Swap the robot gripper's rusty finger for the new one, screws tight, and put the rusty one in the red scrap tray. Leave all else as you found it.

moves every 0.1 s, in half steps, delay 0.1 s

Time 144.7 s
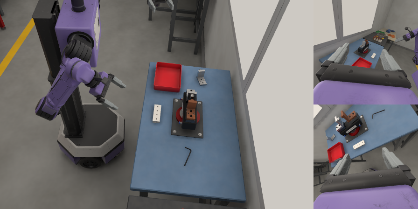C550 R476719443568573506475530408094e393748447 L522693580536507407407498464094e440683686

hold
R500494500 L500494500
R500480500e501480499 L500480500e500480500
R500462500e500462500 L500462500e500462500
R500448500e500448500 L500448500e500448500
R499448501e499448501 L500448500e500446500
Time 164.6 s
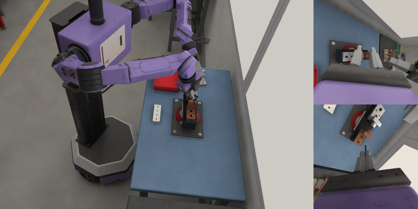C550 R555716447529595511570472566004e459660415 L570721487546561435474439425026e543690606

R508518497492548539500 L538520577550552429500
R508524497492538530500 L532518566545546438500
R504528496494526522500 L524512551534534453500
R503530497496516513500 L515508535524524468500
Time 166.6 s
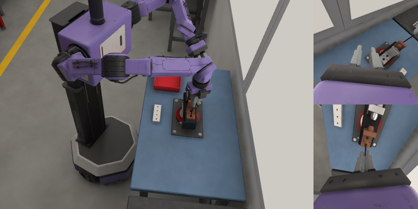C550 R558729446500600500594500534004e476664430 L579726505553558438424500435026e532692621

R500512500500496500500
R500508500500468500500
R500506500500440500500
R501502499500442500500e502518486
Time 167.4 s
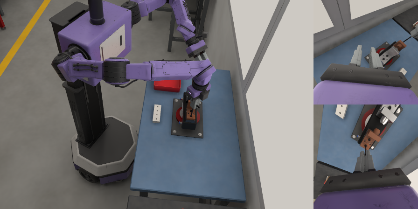C550 R558731446500600500580500560004e476667428 L579726505553558438424500435026e532692621

hold
R500502500500464500500
R501502501500428500500
R501502501500400500500e503526484
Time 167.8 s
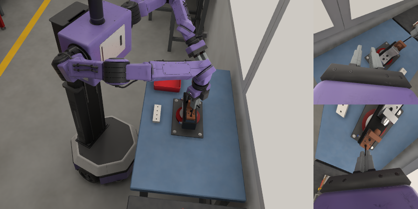C550 R558731446500600500574500568004e476667428 L579726505553558438424500435026e532692621

R501502501500392500500
R501502501500390500500
R500500500501396501500
R500494500501432501500e502518491
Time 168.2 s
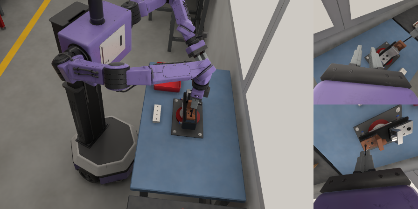C550 R558731447500600500520500598004e477671426 L579726505553558438424500435026e532692621

R500488500500478500500
R500486500500542500500
R499490499499590499500e496476510
R499498499500622500500e495472514
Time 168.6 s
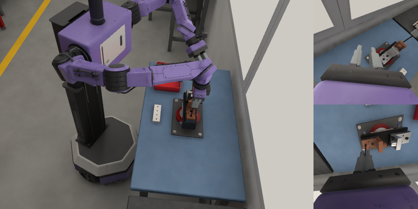C550 R558730446500600500514500599004e477672425 L579726505553558438424500435026e532692621

R499500499501634499500
R500502497501638499500
R499502499500630500500e497470521
R499506499500594500500
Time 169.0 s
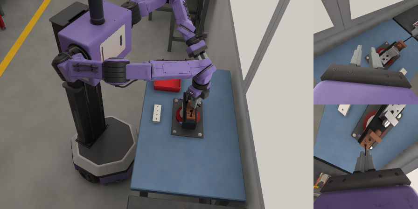C550 R558730446500600500579500561004e476666428 L579726505553558438424500435026e532692621

R500510500500542500500
R500510500500466500500
R501506501500404500500e503526481
R501502501500366500500
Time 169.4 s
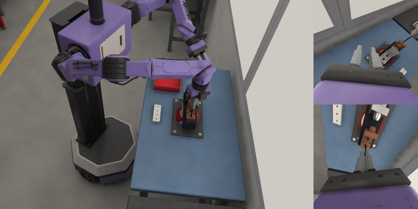C550 R558731446500600500588500547004e476665430 L579726505553558438424500435026e532692621

R501502501500352500500e504540474
R501502501501348501500
R501502501501346501500e503542479
R500502500501346501500
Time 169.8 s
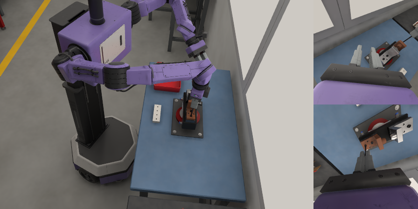C550 R558731447500600500523501597004e477670426 L579726505553558438424500435026e532692621

R499502501501346499500e503542479
R499502501501346499500
R499502501500346500500e502542486
R499502501500346500500
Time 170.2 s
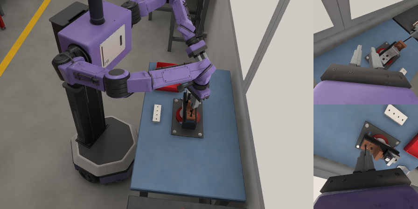C550 R558731447500600500438500578004e477677423 L579726505553558438424500435026e532692621

R497502500500346500500e507542490
R499502499500346500500
R499502499501346499500e504546490
R499502499501346499500
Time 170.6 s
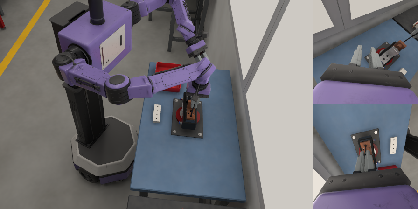C550 R558731447500600499400500500004e478683422 L579726505553558438424500435026e532692621

R499502499501346499500e507544495
R500502497500346500500
R500502497500346500500e503542500
R500502497500346500500
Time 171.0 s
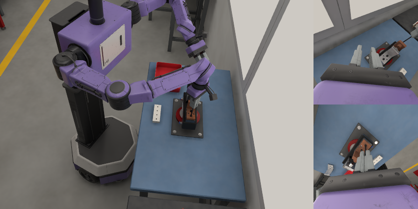C550 R557731447500600500438500422005e479690421 L579726505553558438424500435026e532692621

R500502497501346499500e506544503
R500502497501346499500
R500502497501346499500e508546510
R501502499500346500500
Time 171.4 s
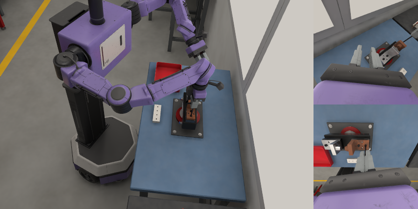C550 R557731446500600500511500401004e480696421 L579726505553558438424500435026e532692621

R501502499500354500500e509540517
R501502499500396500500
R501502499501444499500
hold
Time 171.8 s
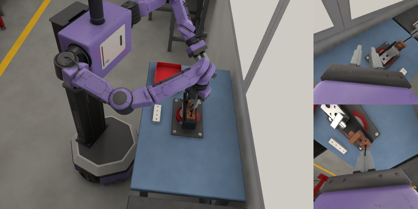C550 R557731446500600500583500444004e481702424 L579726505553558438424500435026e532692621

hold
hold
hold
R500494500500506500500
R500488500500518500500
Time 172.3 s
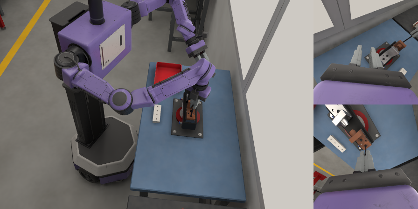C550 R557731446500600500585500448004e481703424 L579726505553558438424500435026e532692621

R500486500500560500500e495478493
R499490501500604500500e497472492
R499496501500636500500e494466486
R499500501500646500500
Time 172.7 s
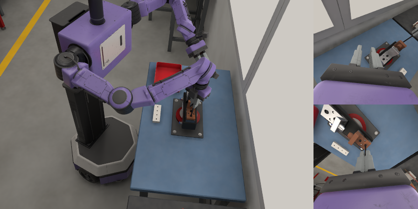C550 R558730446500600500567500426004e481700423 L579726505553558438424500435026e532692621

R499500501500650500500e489462488
R499500501500650500500
R500498503500652500500e491462495
R500498503500652500500
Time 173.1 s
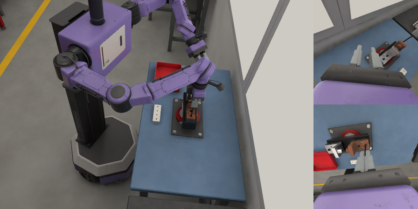C550 R557730446500600500487500401004e479694421 L579726505553558438424500435026e532693621

R501498501500652500500e494460500
R500500500500650500500
R501500501500650500500e496464504
R503500500500652500500
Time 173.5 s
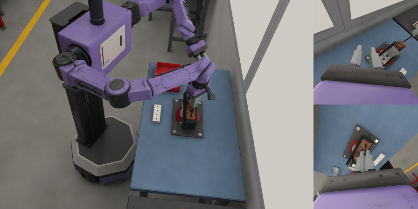C550 R558730447500600500415500448004e478686421 L579726505553558438424500435026e532692621

R503500500500652500500e498466509
R501498499500652500500
R500500500501650501500e496466510
R501498499500650500500
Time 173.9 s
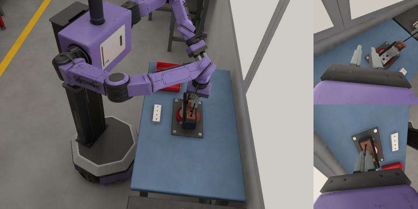C550 R558730447500600500406500534004e478680422 L579726505553558438424500435026e532692621

R501500499500652500500e496466513
R501498499500652500500
R500500497501652499500e496466513
R500500497501650499500
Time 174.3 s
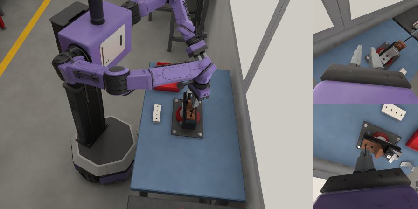C550 R558730447500600500467500594004e477674425 L579726505553558438424500435026e532692621

R499500499500650500500e497468519
R499498499500652500500
R499498499500652500500
R499500499500644500500e496468523
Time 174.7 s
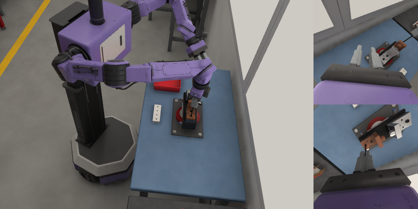C550 R558730446500600500552500585004e477668428 L579726505553558438424500435026e532692621

R499506499500602500500
R499510499500546500500
R500510500501468499500
R501506501501406499500
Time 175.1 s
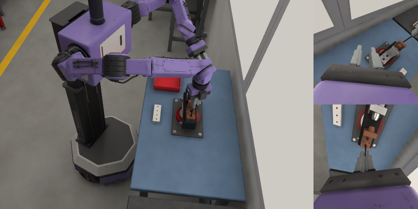C550 R558731446500600500593500536004e476664431 L579726505553558438424500435026e532692621

R501502501500366500500e503534476
R501502501500350500500
R501502501501348501500e504544474
R501502501501346501500
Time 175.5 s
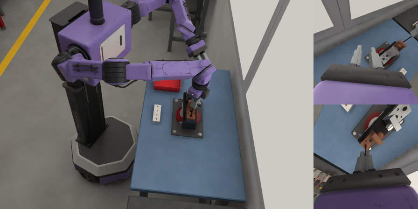C550 R558731446500600499553500585004e477668428 L578726505553558438424500435026e532692621

R501502501500346500500e505542480
R499502501501346499500
R499502501501346499500e505542480
R499502501500346500500
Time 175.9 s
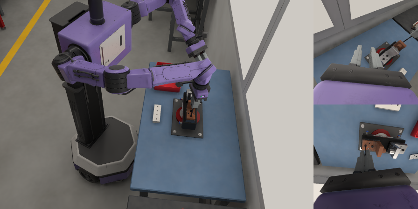C550 R558731447500600500467500594004e477674424 L579726505553558438424500435026e532692621

R499502501500346500500e502542486
R497502500500346500500
R499502499500346500500e502544489
R499502499500346500500
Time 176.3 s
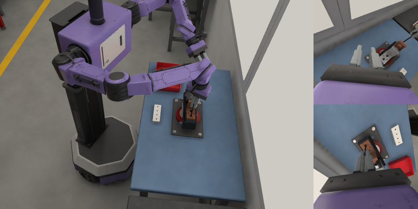C550 R558731447500600500406500533004e478680422 L579726505553558438424500435026e532692621

R499502499500346500500e504542493
R499502499501346499500
R500502497500346500500e506544497
R500502497500346500500
